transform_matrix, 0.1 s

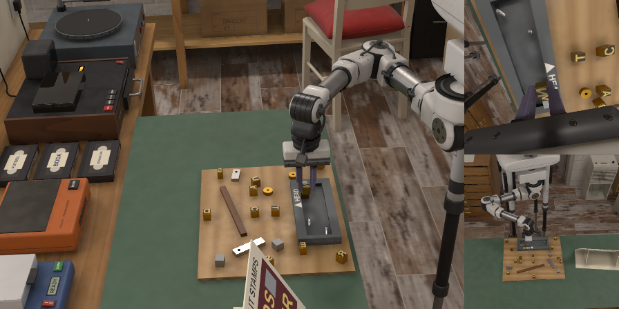R 567 -134 75, 0 0 -100, 97 -25 0, 20. Base. Camera 1080 1266 1150, -19 -81 -55, -96 26 -5
matrix: 0.245 0.969 -0.004 0.567 0.969 -0.245 -0.003 -0.134 -0.004 -0.003 -1.000 0.075; gripper: 0.020
base: 0.000 0.000 0.000

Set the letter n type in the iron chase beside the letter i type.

matrix: 0.246 0.969 -0.004 0.567 0.969 -0.246 -0.003 -0.134 -0.003 -0.003 -1.000 0.072; gripper: 0.000
